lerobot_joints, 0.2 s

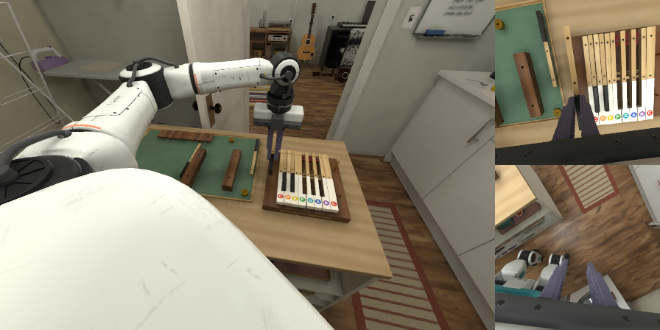R joints 88 70 -57 130 -70 113 -116, 310 -290 1075, 0 0 -100, -1 -100 0, 40. L joints 88 58 -84 93 -90 94 73, 485 342 956, -1 0 -100, 63 -78 0, 10. Torso joints 376. Base. Head 48 44. Camera 125 61 1348, 48 53 -70, 75 -67 0
{"right_j1.pos": 88.1, "right_j2.pos": 70.0, "right_j3.pos": -57.4, "right_j4.pos": 129.6, "right_j5.pos": -69.7, "right_j6.pos": 113.4, "right_j7.pos": -116.0, "right_grip.pos": 31, "left_j1.pos": 87.9, "left_j2.pos": 58.4, "left_j3.pos": -84.5, "left_j4.pos": 92.8, "left_j5.pos": -90.4, "left_j6.pos": 94.2, "left_j7.pos": 73.2, "left_grip.pos": 8, "t1.pos": 375.5, "forward.pos": 0.0, "left.pos": 0.0, "turn_left.pos": 0.0, "pan.pos": 48.2, "tilt.pos": 44.2}

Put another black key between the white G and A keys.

{"right_j1.pos": 88.0, "right_j2.pos": 70.0, "right_j3.pos": -57.4, "right_j4.pos": 129.6, "right_j5.pos": -69.8, "right_j6.pos": 113.4, "right_j7.pos": -116.0, "right_grip.pos": 31, "left_j1.pos": 87.9, "left_j2.pos": 48.1, "left_j3.pos": -84.3, "left_j4.pos": 86.0, "left_j5.pos": -91.8, "left_j6.pos": 94.0, "left_j7.pos": 76.2, "left_grip.pos": 0, "t1.pos": 375.7, "forward.pos": -0.2, "left.pos": 0.0, "turn_left.pos": 0.0, "pan.pos": 48.2, "tilt.pos": 44.2}
